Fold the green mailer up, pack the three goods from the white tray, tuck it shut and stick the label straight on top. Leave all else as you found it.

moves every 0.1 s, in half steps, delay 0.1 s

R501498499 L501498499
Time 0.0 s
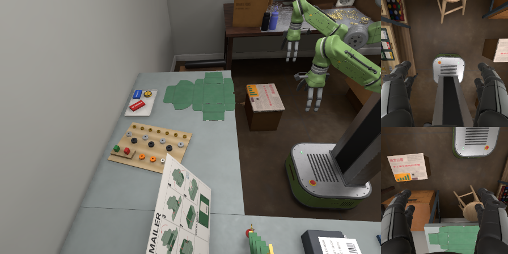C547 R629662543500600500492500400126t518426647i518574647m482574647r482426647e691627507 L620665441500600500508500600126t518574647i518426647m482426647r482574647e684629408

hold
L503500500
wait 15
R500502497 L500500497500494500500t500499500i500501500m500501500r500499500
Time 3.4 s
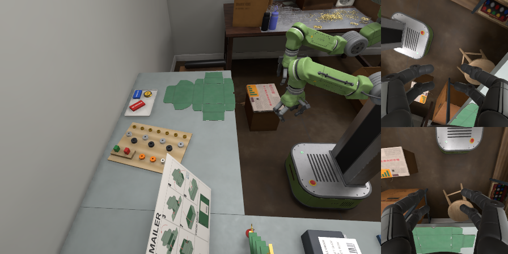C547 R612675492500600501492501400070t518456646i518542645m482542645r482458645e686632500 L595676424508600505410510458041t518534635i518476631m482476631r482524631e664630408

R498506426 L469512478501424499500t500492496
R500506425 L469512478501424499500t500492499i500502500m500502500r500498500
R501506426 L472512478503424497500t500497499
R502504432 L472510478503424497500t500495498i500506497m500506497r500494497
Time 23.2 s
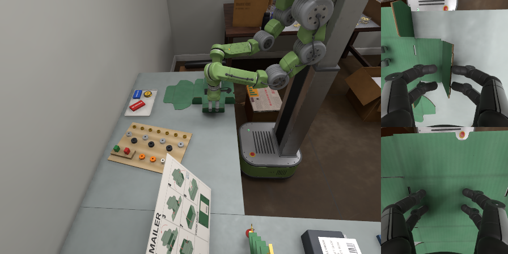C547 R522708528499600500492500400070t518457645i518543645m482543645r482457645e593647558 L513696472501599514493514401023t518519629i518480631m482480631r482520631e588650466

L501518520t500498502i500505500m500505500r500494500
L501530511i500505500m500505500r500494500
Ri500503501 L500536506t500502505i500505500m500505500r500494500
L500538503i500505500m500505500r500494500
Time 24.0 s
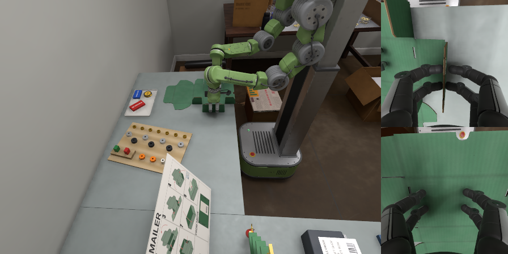C547 R522708528499600500492500400071t518457645i518543645m482542645r482458645e593648558 L514703475501599514493514401008t518515631i518492631m482492631r482508632e589652466

Ri500502502 Lt500492497i500507495m500507495r500491494
Rm500501500 Lt500488494i500512491m500512491r500484490
Rr500508501 Lt500490494i500513490m500513490r500483489
Lt500494497i500512492m500512492
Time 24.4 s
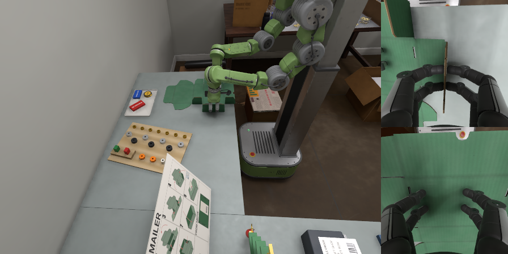C547 R522708528499600500492500400071t518457645i518543645m482543645r482458645e593648558 L514702475500599514493514401000t518509628i518494629m482494629r482509630e589652466

Ri500502502
hold
Rr500508501 Lt500495497
L497500495
L498496487501500501500
L498488490503500503500
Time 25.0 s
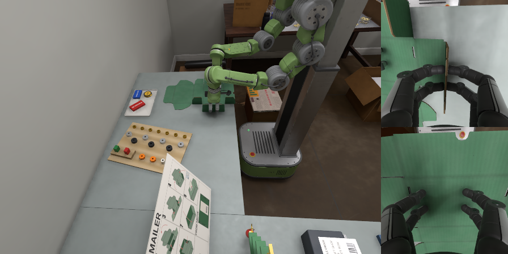C547 R522708528499600500492500400070t518457645i518543645m482543645r482457645e593647558 L514702474500599515493515401000t518509629i518494629m482494629r482508631e589652466

L497478497503502503500
Rr500507501 L498470506504502504500
L499464513504500504500
L499462523505500507500m500513491
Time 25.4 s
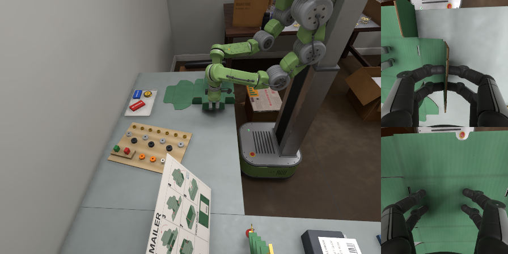C547 R522708528499600500492500400070t518457645i518543645m482543645r482458645e593647558 L514696475498598518493518402000t518509628i518494629m482494630r482508631e590651466

L499462531505502507500
L501464538506502505500
L501470547507502507500
Rr500507500 L502476552507502507500
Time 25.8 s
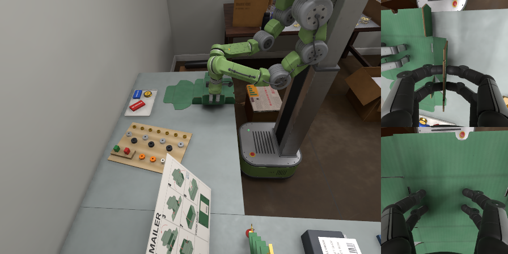C547 R522708528499600500492500400070t518457645i518543645m482543645r482457645e593647558 L514688483494597522492521403000t518509628i518494629m482494630r482509631e591650467

L502484555507502507500
L501492557509502505500
L502500555507502504500
Ri500503502r500507501 L500506548506502505500
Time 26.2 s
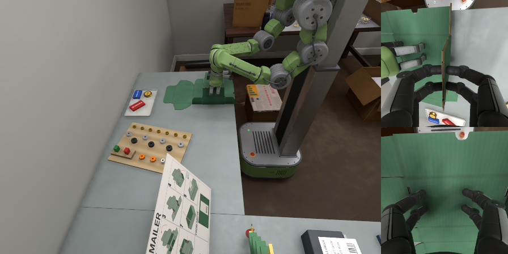C547 R522708528499600499492499400070t518457645i518543645m482543645r482457645e593648558 L515685495491596526490525404000t518509627i518494629m482494630r482509632e592651468

L498506536506502505500t500496499m500513490r500482487
L496502496501500501500
L495500458497500497500
L493504448496500499500
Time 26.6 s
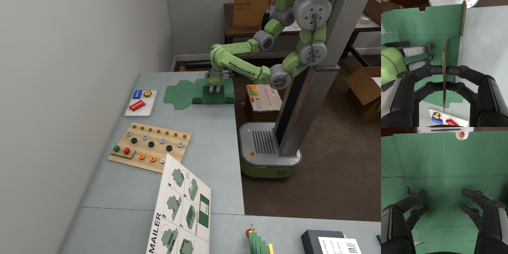C547 R522708528499600499492499400070t518457645i518543645m482543645r482457645e593647558 L515686495491596526491525404000t519509628i518494628m482495630r482509631e592651468

L494510455496502499500
Rt500501500r500506501 L495516461494502498500
Re504508501 L495518463496500496500e501492496
L496516478t500496499i500511494m500512491
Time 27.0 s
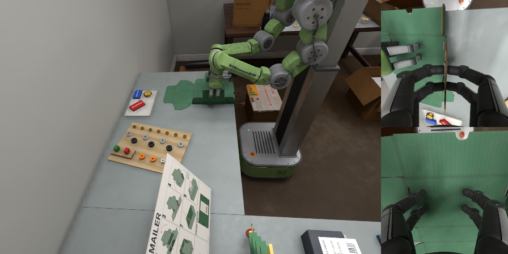C547 R522708528499600499492499400070t518457645i518543645m482543645r482457645e593648558 L514687486493597524492523403000t519509628i518494628m482495629r482509631e591650467

L498512493499502499500
hold
hold
Li500511495r500485491
Rt500499500 Lt500501504i500503504m500505501r500489498
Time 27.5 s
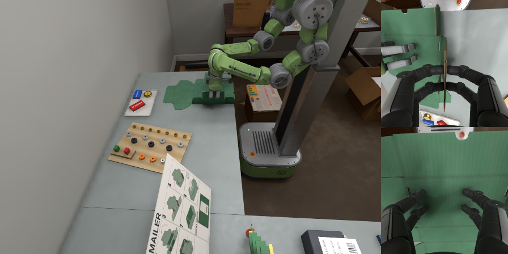C547 R522708528499600499492499400069t518457645i518543645m482543645r482457645e593648558 L514687485493597523492522403000t519509628i518494628m482495629r482509631e591649467

Lt500521517i500480518m500481517r500513515
Ri500504501 Lt500546521i500451522m500452521r500546519
Lt500556514i500439514m500442516r500561514
Lt500543503i500452502m500452503r500549503
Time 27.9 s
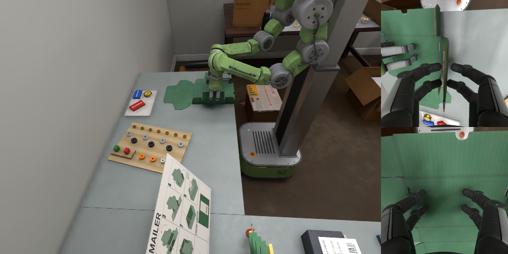C547 R522708528499600499492499400070t518457645i518543645m482543645r482457645e593648558 L514688485493597523491522403056t519538648i518466650m482468649r482532649e592649467

Rr500506502 Li500474496m500473496
Ri500503502r500505502 Lt500511498i500487497m500485496r500513497
Li500493498r500507498
hold
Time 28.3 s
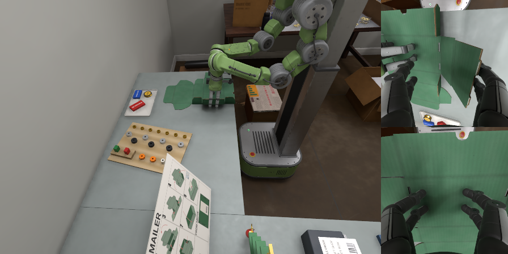C547 R522708528499600500492500400070t518457645i518543645m482543645r482457645e593648558 L514688485493597523491522403126t519572647i518428647m482429648r482572648e592649467

Lt500502499
R504520504t500504496i500498497m500496496r500505497 L497492500499500501500t500493500i500503500m500503500r500497500
R505498507t500508491i500491488m500491488r500509488 L501460499493500505500t500488500i500509500m500509500r500492500
R499474513t500512486i500488486m500488486r500512486 L506430502486498506500t500487500i500511500m500511500r500489500
